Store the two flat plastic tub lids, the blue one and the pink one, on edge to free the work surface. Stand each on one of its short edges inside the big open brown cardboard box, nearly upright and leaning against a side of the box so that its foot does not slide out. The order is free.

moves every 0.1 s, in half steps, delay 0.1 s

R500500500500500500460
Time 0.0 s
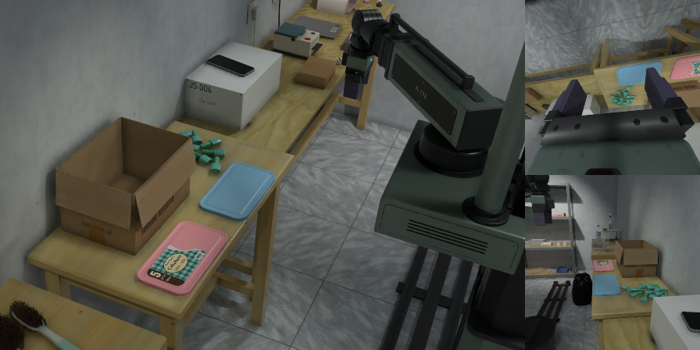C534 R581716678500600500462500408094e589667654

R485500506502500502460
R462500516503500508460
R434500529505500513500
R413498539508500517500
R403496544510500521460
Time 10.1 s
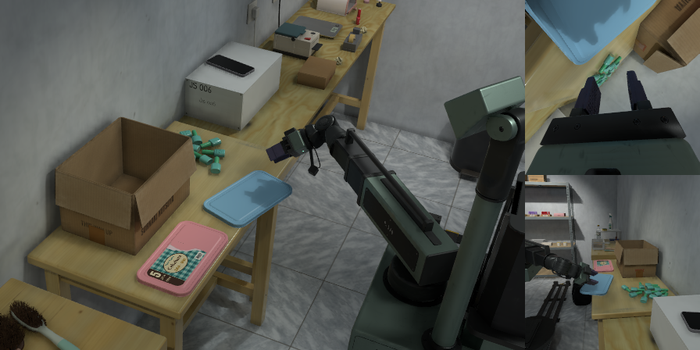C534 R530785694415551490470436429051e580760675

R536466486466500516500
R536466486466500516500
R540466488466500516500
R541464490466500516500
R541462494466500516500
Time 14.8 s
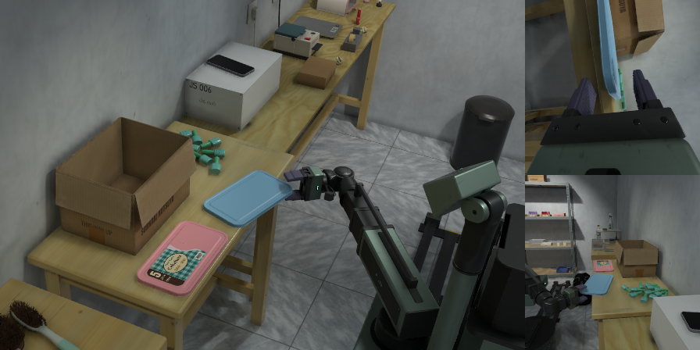C534 R540806685405500468500400500060e592806676

R484500496500502500460
R492500499500500500460
R498500500500500500460
R500500500500500500470
hold
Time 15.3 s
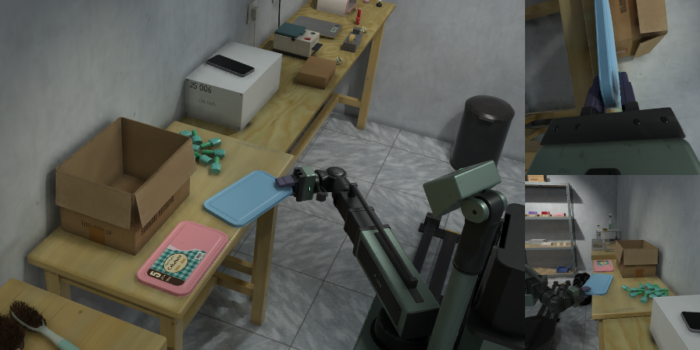C534 R536806684405500468500400500020e588806675

hold
hold
R500500500500500500500
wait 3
R500498500
R500492500
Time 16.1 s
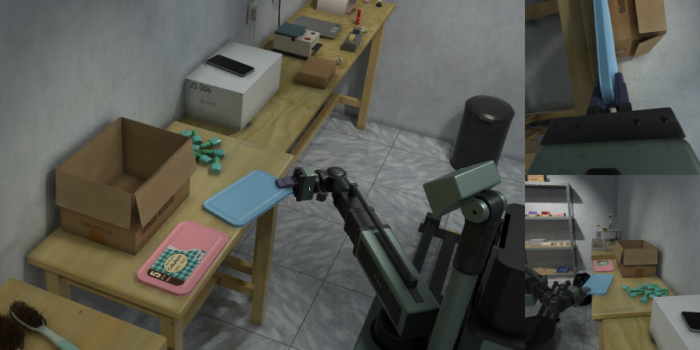C534 R536806684405500468500400500011e588806675

R500486500e500484500
R500478500e500478500
R500470500e500472500
R500464500e500464500
R500458500e500460500
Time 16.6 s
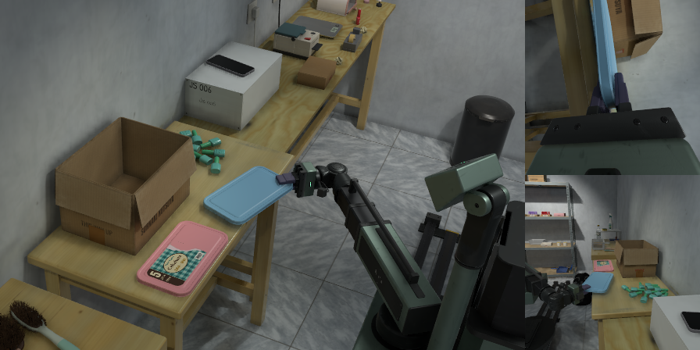C534 R536801684405500468500400500011e588801675

R500452500e500458500
R500446500e500456500
R500442500e500456500
R500446500e500458498
R500448500e500456498
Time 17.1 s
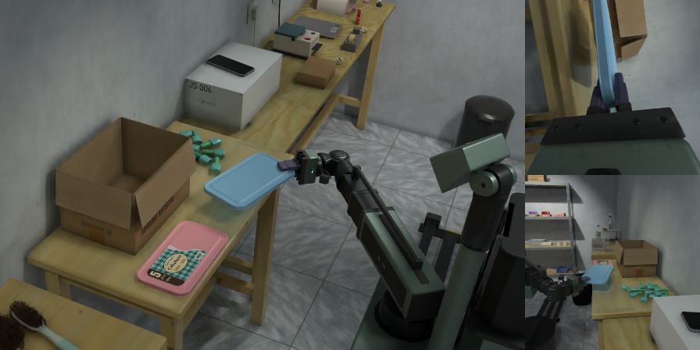C534 R536789684405498468501400501011e588789675

R500452500e500458498
R500450500e500458498
R500450500e500456498
R500450500e500456498
R500450500e500456498
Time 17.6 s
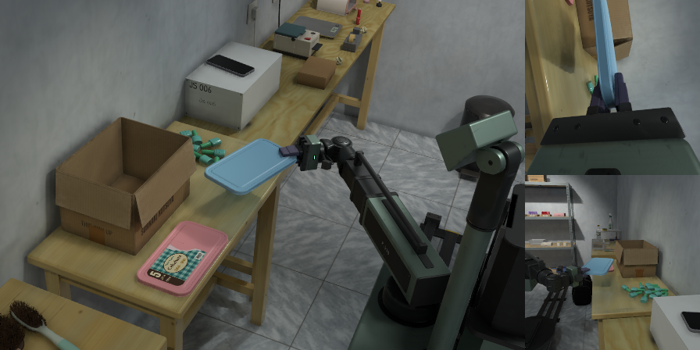C534 R536776684405498468502400501011e588777675

R500450500e500456498
R500450500e500456498
R500450500e500456498
R500448500e500458498
R500448500e500456498
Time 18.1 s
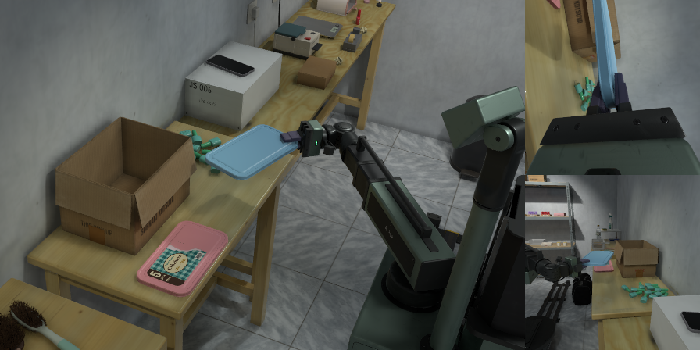C534 R536764684405498468501400501011e588764675

R500452500e500456498
R500452500e500456498
R500450500e500456498
R500448500e500456498
R500448500e500456498
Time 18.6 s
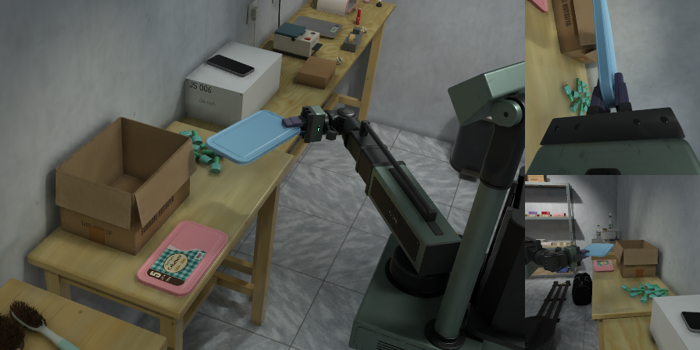C534 R536751684405499468501400500011e588752675

R500450500e500458498
R500450500e500456498
R500450500e500458498
R500452500e500456498
R500450500e500458498
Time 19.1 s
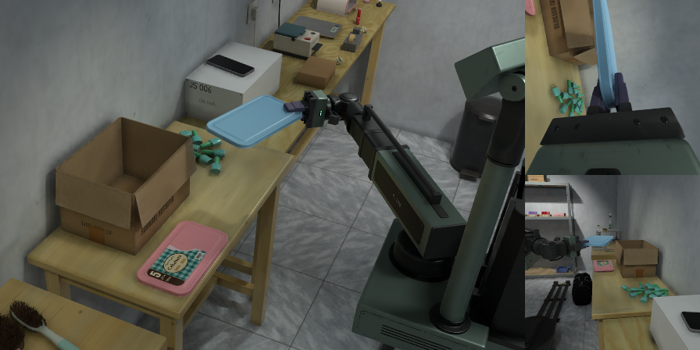C534 R535739684405498468502400501011e588739675

R500448500e500456498
R500448500e500456498
R500450500e500456498
R500450500e500456498
R500450500e500456498
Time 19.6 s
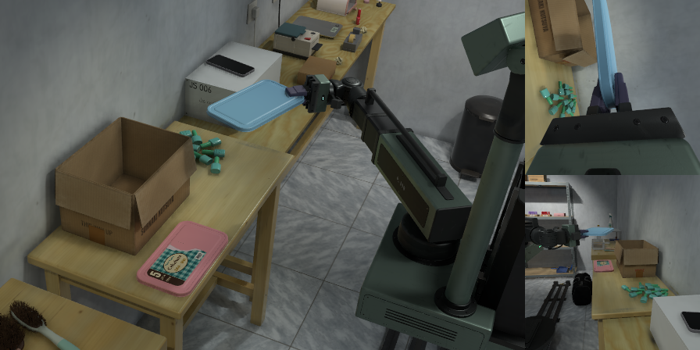C534 R535726684405498468502400501011e588727675

R500450500e500456498
R500450500e500456498
R500452498e500456498
R500458498e500456498
R500464500e500460500
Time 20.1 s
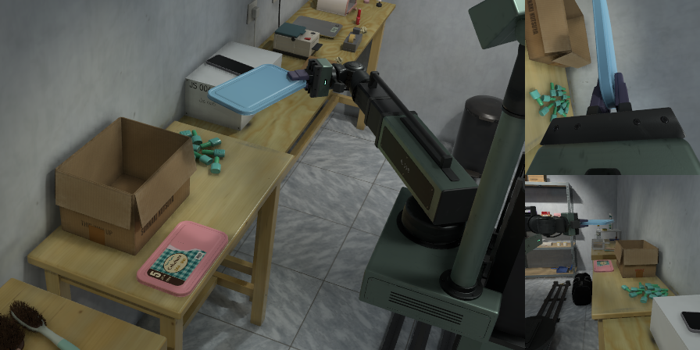C534 R536713684405499468501400500011e588712675

R500472502e500470500
R500480500e500480500
R500486500e500488500
hold
hold
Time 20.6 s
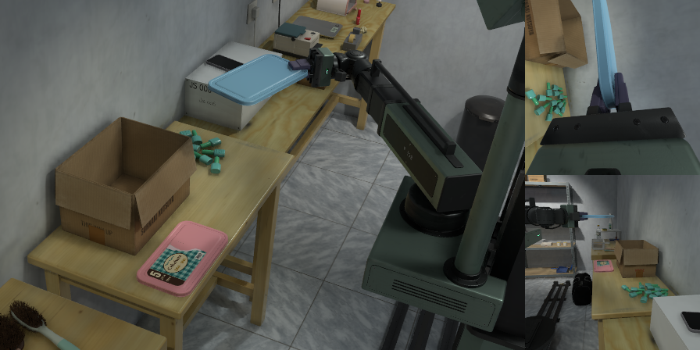C534 R535707684405500468500400500011e588707675

R475504503502498500500
R449506506504494498500
R422512510507492495500
R404516512507490493500
R396516511509490493500
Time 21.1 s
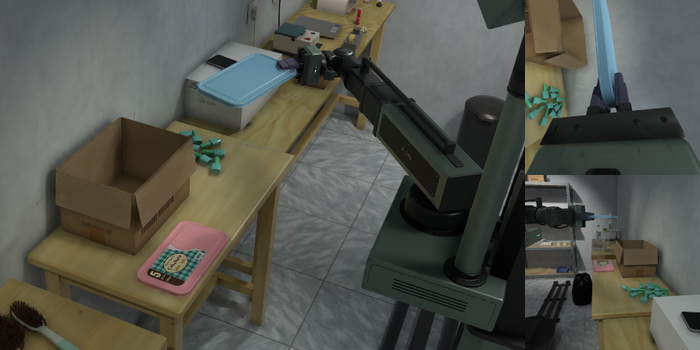C534 R525708685406503465498400497011e579707679

R396518509511490493500
R397518505511490493500
R397520503511490493500
R397522501513490491500
R396524496515490492500
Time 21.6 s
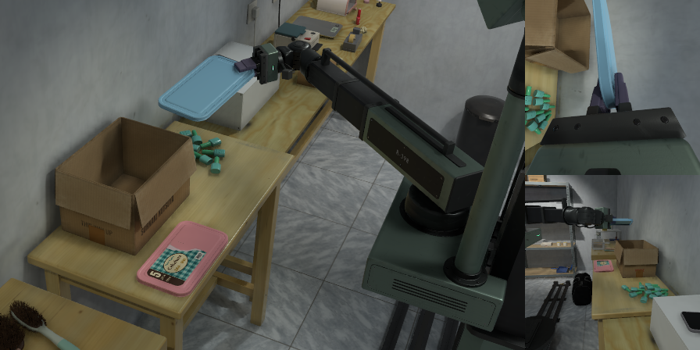C534 R496713686411513456492401486011e552707686

R396526495517490492500
R398528491517490490500
R401532487519492488500
R403536483523492489500
R410540478530492487500
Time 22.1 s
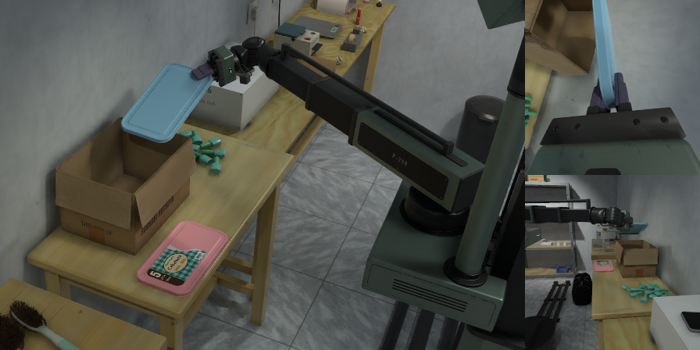C534 R465722683418531451485407467011e518707687

R421544471532494485500
R443544470534496486500
R465544470534498486500
R479542472534500484500
R489540475534500484500
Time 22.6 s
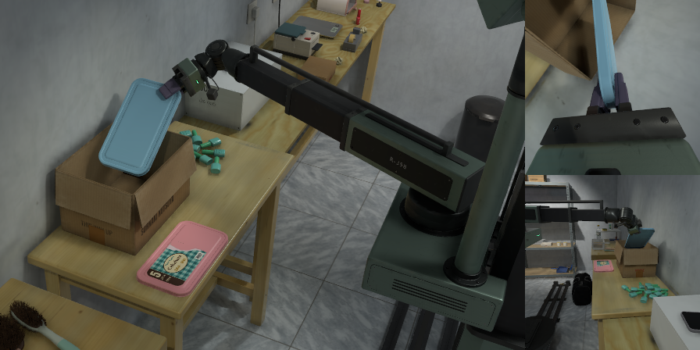C534 R449733675426555461476424440011e502707676

R494536483534500486500
R495534489534500486500
R499532494534500486500
R500528498534500486500
R504524504534502486500
